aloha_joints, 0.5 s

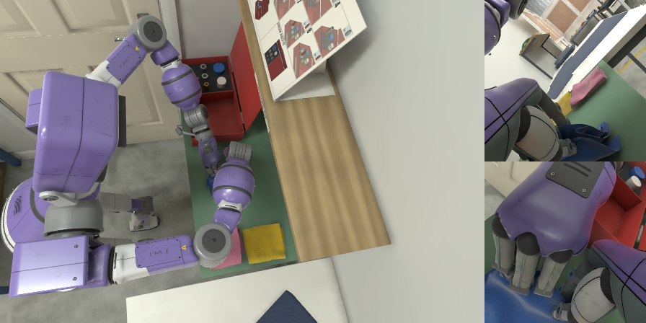R joints 111 4 -99 75 89 -63 -25, 491 104 71, 11 -35 -93, -7 93 -36, 0, tips 15 34 124, 21 48 125, 5 49 126, -13 47 122. L joints 129 57 -142 117 37 14 16, 426 98 72, 29 -36 -89, -6 92 -39, 0, tips 14 -37 124, 21 -53 125, 3 -50 127, -13 -48 122. Torso joints 421. Base. Camera 364 -247 1113, 15 34 -93, 98 -15 11
[2.244, 0.998, -2.474, 2.042, 0.641, 0.246, 0.285, 0.00, 0.014, -0.037, 0.124, 0.021, -0.053, 0.125, 0.003, -0.050, 0.127, -0.013, -0.048, 0.122, 1.933, 0.066, -1.726, 1.314, 1.552, -1.101, -0.441, 0.00, 0.015, 0.034, 0.124, 0.021, 0.048, 0.125, 0.005, 0.049, 0.126, -0.013, 0.047, 0.122, 0.421, 0.000, 0.000, 0.000]

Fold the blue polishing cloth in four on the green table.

[2.282, 1.017, -2.547, 2.006, 0.411, 0.243, 0.474, 0.00, 0.020, -0.076, 0.103, 0.019, -0.032, 0.114, 0.006, -0.034, 0.118, -0.012, -0.047, 0.122, 1.862, 0.015, -1.708, 1.231, 1.542, -1.006, -0.480, 0.00, 0.020, 0.073, 0.104, 0.018, 0.024, 0.112, 0.005, 0.034, 0.118, -0.013, 0.048, 0.122, 0.421, 0.000, 0.000, 0.000]
